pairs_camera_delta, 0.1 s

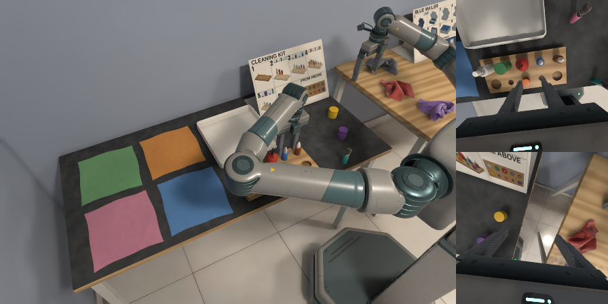R 647 -374 1389, 4 67 75, 83 -44 35, 128. L 227 -13 1153, 4 66 75, 90 -34 26, 50. Base. Camera 1810, -4 -66 -75

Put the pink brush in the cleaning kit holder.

R: position x=+0 y=+0 z=+0 rotation rx=+0.0 ry=+0.0 rz=+0.1 | L: position x=+19 y=-42 z=+36 rotation rx=-0.1 ry=+0.0 rz=+0.1 | base forward=+0 left=+0 turn_left=+0.0
